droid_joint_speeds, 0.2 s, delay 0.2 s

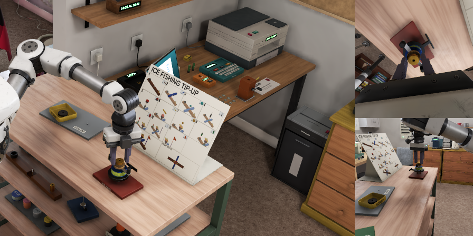R joints -35 111 84 119 69 85 -149, 604 -188 889, 0 0 -100, 91 -42 0, 36. Torso joints 520. Camera -377 -1116 1959, 67 50 -55, 65 -75 13

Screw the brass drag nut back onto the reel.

[0.00, 0.01, 0.00, 0.00, 0.00, 0.00, -0.04, 0.70, 0.000]
